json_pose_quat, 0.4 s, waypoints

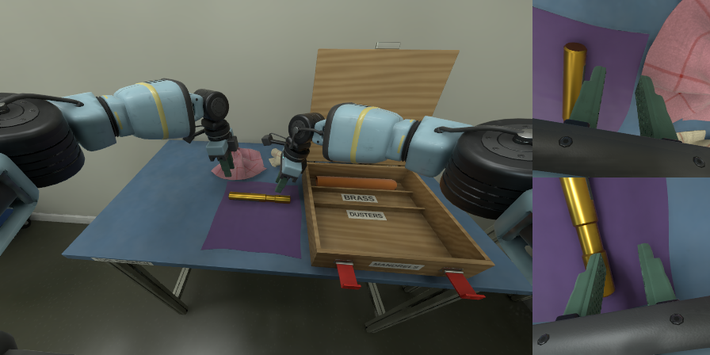R 621 1 51, 1 28 -96, 100 0 1, 32. L 646 167 81, 0 -9 -100, 100 -1 0, 30. Base. Head 5 42. Camera 207 7 451, 74 6 -67, 9 -100 0
{"right": {"position": [0.621, 0.001, 0.051], "rotation": [0.099, -0.701, -0.699, -0.105], "gripper": 0.032}, "left": {"position": [0.646, 0.167, 0.081], "rotation": [0.032, 0.708, 0.704, -0.035], "gripper": 0.030}, "base": [0.000, 0.000, 0.000], "head": [0.086, 0.732]}

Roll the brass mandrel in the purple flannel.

{"right": {"position": [0.646, -0.027, 0.044], "rotation": [-0.005, -0.707, -0.707, -0.003]}, "left": {"position": [0.646, 0.151, 0.043], "rotation": [-0.001, 0.709, 0.705, -0.002]}, "head": [0.084, 0.732]}
